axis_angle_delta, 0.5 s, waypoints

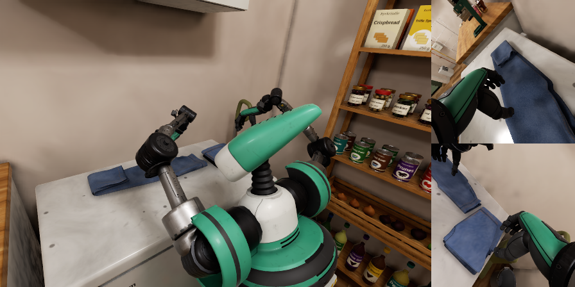R 483 -290 1042, 6 0 -100, 97 25 6, 46, tips 14 16 124, 21 77 126, 4 78 126, -12 78 122, -27 80 109. L 617 68 935, 0 -1 -100, -12 -99 1, 64, tips 15 -8 124, 21 -86 125, 4 -87 125, -13 -87 122, -27 -89 109. Base. Camera -138 446 1420, 67 -60 -44, -64 -77 8

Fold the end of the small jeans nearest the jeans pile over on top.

right position: 0.0 0.0 0.0; gripper: 4.6; thumb: 0.0 0.0 0.0; index: 0.0 0.0 0.0; middle: 0.0 0.0 0.0; ring: 0.0 0.0 0.0; little: 0.0 0.0 0.0
left position: 0.0 0.0 0.0; gripper: 6.4; thumb: 0.0 0.0 0.0; index: 0.0 0.0 0.0; middle: 0.0 0.1 0.0; ring: 0.0 0.1 0.0; little: -0.1 0.0 0.0
base: -0.1 -12.2 -0.2
